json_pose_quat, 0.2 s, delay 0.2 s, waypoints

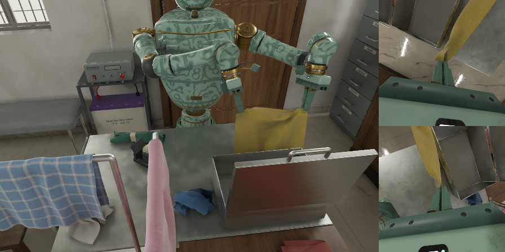R 539 145 256, 28 27 -92, 96 -10 26, 2. L 541 381 257, 25 -13 -96, -93 -30 -20, 2. Base. Camera 1332 -43 769, -81 0 -59, 2 100 -3
{"right": {"position": [0.539, 0.145, 0.256], "rotation": [0.002, -0.717, -0.669, -0.197], "gripper": 0.002}, "left": {"position": [0.541, 0.381, 0.257], "rotation": [0.024, -0.792, 0.593, -0.140], "gripper": 0.002}, "base": [0.000, 0.000, 0.000]}

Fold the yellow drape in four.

{"right": {"position": [0.479, 0.144, 0.200], "rotation": [0.003, -0.717, -0.669, -0.198], "gripper": 0.003}, "left": {"position": [0.481, 0.381, 0.201], "rotation": [0.023, -0.792, 0.594, -0.139], "gripper": 0.003}}
